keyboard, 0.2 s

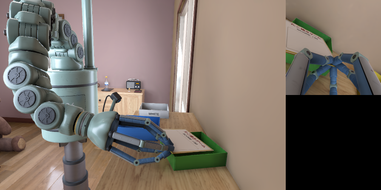R 66 204 370, 97 23 -8, -15 30 -94, 3, tips 0 -7 191, 2 -1 191, 4 6 192, -5 7 190, -8 -3 191. Camera 260, 0 20 98, 100 -2 0

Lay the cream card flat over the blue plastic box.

> r20 z27
